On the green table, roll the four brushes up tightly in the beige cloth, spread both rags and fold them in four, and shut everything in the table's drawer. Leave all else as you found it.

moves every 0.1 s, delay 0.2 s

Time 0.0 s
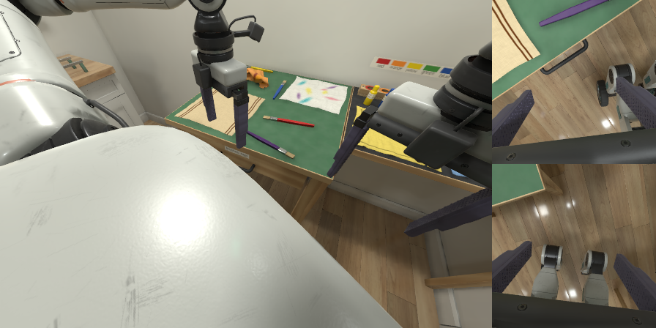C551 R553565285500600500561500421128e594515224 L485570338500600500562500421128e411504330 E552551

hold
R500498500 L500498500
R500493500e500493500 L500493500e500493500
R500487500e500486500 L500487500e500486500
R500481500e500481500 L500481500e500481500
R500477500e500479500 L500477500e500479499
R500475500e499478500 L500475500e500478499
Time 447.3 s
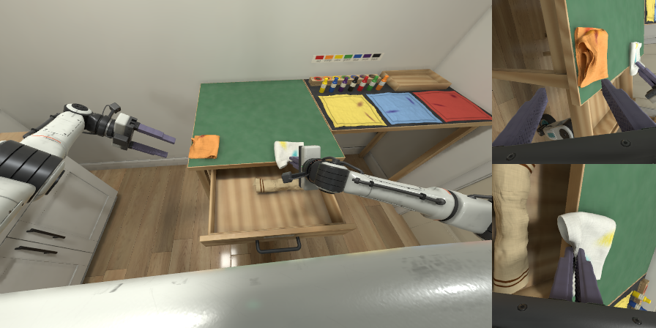C554 R545627347495570571495429570005e616571269 L427619356579561506560420504085e406556288 E494554

R500489502493500500500
R499489502493500499500
R499488503494500499500
R500488504493500500500
R500488506491500500500
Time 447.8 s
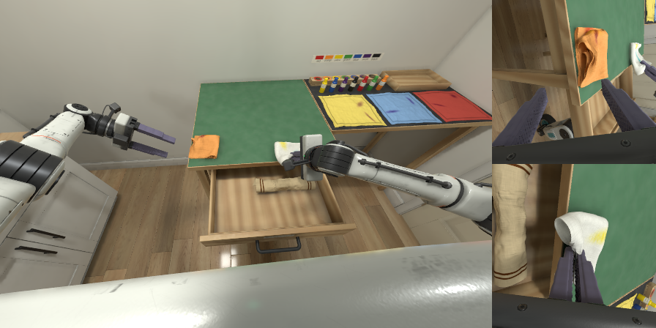C554 R544620349496578563494437577005e615568274 L427619356579561506560420504085e406556288 E494554

R500488507489500499500
R499487507489500499500
R500487506490500499500
R500486505490500499500
R500485503489500499500
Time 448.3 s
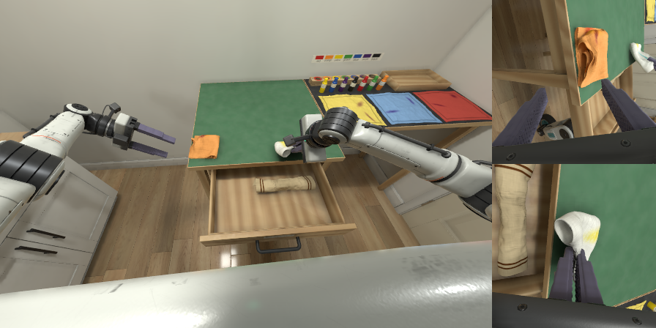C554 R544614352496588547494452588005e610563283 L427619356579561506560420504085e406556288 E494554

R500485500488500499500
R500484498487500499500
R500483497487500499500
R500487497490500499500
R500494498
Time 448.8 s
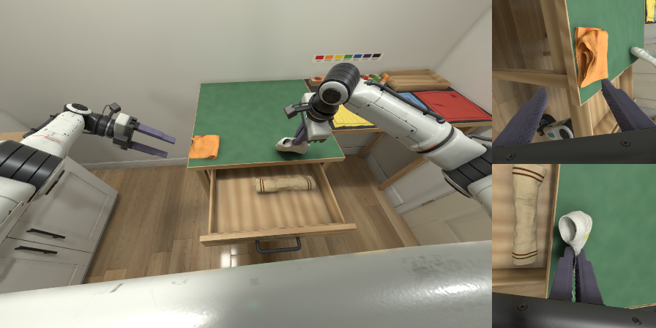C554 R544605352498597526493474596005e603558292 L427619356579561506560420504085e406556288 E494554

hold
hold
hold
hold
hold
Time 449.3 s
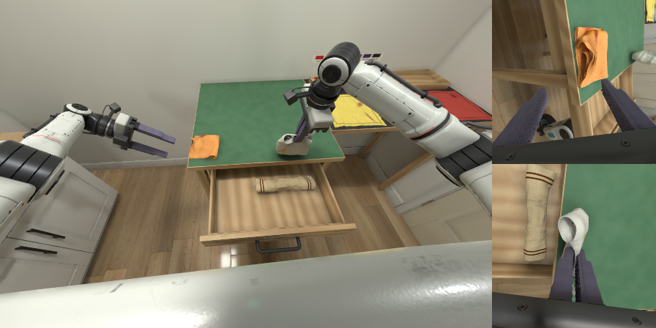C554 R544602352498598520493480598005e602557293 L427619356579561506560420504085e406556288 E494554

hold
hold
hold
hold
hold
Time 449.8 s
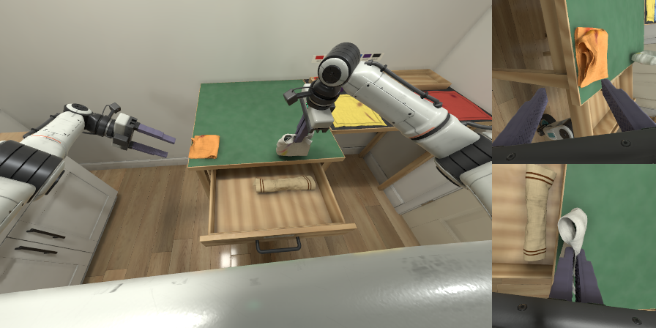C554 R544602352498598520493480598005e602557293 L427619356579561506560420504085e406556288 E494554

hold
hold
hold
hold
hold
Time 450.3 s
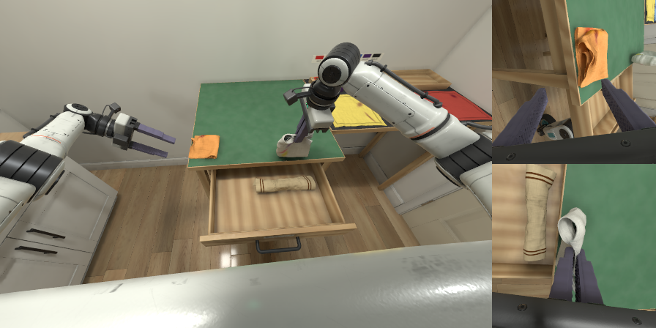C554 R544602352498598520493480598005e602557293 L427619356579561506560420504085e406556288 E494554

hold
hold
hold
hold
R504500491499507500500
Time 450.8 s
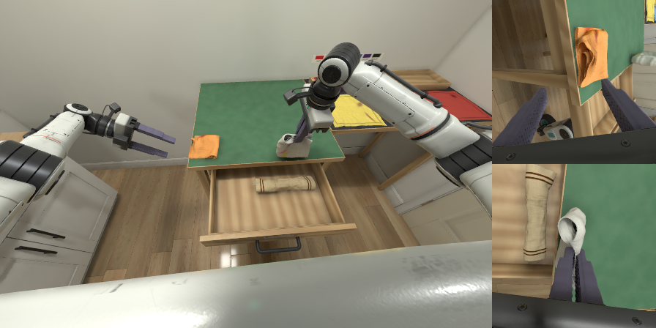C554 R544602352498598520493480598005e602557293 L427619356579561506560420504085e406556288 E494554

R507500483498514500500
R509500480498516500500
R509500480498515500500
R508500480498515500500e510495494
R508500481498516500500e512489495
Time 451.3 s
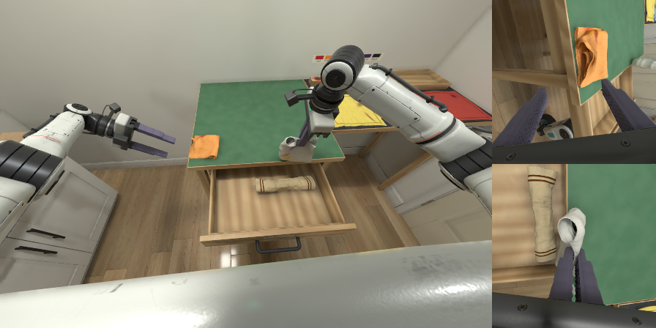C554 R547602345502598518512481598005e605558290 L427619356579560506560420504085e406556288 E494554

R508500482498515500500e512488495
R508500483498515500500e511490495
R508500483498516501500e509494494
R508500484499516501500
R508501484499515500500e508496494
